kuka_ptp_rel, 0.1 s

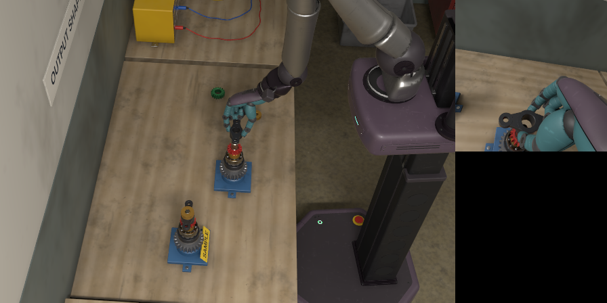R joints 4 45 -8 135 -15 -43 42, 448 -17 222, 17 34 -93, 89 -45 0, 18, tips 14 24 124, 15 68 126, 7 45 62, -10 42 56, -22 42 51. Torso joints 914. Base. Camera 576 1091 1536, -6 -62 -78, -100 7 2

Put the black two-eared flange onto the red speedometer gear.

PTP_REL {A1 -0.10, A2 0.94, A3 0.02, A4 -0.33, A5 0.29, A6 -0.59, A7 -0.12}
GRIP(2.4)
